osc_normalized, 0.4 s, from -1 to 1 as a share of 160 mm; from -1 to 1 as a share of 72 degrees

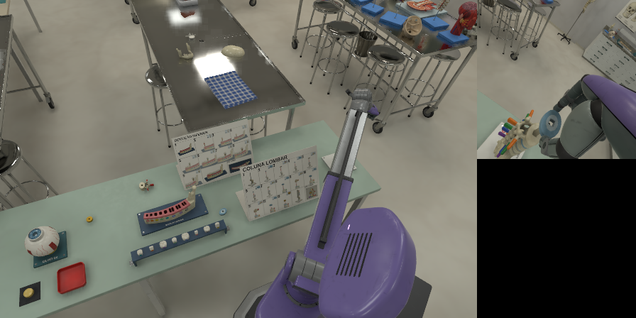R 215 -826 373, 8 -5 -100, -47 -88 0, 21, tips 15 16 122, 15 72 123, 7 32 73, -8 29 66, -17 31 58. Base. Camera 48 470 1390, 37 -53 -76, -80 -60 3

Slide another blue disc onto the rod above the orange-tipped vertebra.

[-0.005, 0.001, -0.054, 0.000, 0.000, 0.000, 0.87, 0.000, 0.000, 0.000, 0.000, 0.000, 0.000, 0.000, 0.000, 0.000, 0.000, 0.000, 0.000, 0.000, 0.000, 0.000, 0.000, 0.000, 0.000]
